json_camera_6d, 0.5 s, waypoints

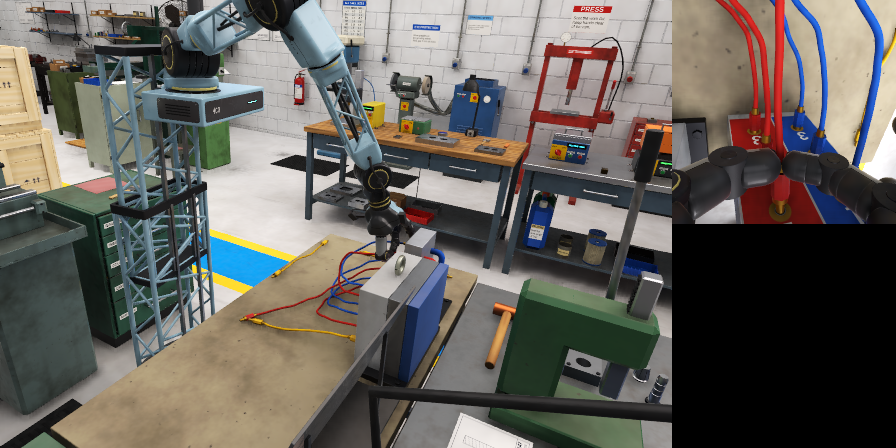R 164 86 1295, 25 78 57, 41 -62 67, 0, tips 0 -15 158, 30 95 177, 0 9 161, -30 94 176. Base. Camera 746, 5 -92 -40
{"arm": {"position": [0.164, 0.086, 1.295], "rotation": [-0.875, -0.065, 0.481, 0.413, -0.620, 0.667], "gripper": 0.000, "thumb": [0.000, -0.015, 0.158], "index": [0.030, 0.095, 0.177], "middle": [0.000, 0.009, 0.161], "ring": [-0.030, 0.094, 0.176]}, "base": [0.000, 0.000, 0.000]}

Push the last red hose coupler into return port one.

{"arm": {"position": [0.168, 0.080, 1.291], "rotation": [-0.874, -0.063, 0.482, 0.412, -0.621, 0.667], "gripper": 0.000, "thumb": [0.000, -0.005, 0.152], "index": [0.030, 0.095, 0.177], "middle": [0.000, -0.007, 0.151], "ring": [-0.030, 0.094, 0.176]}, "base": [0.000, 0.000, 0.000]}
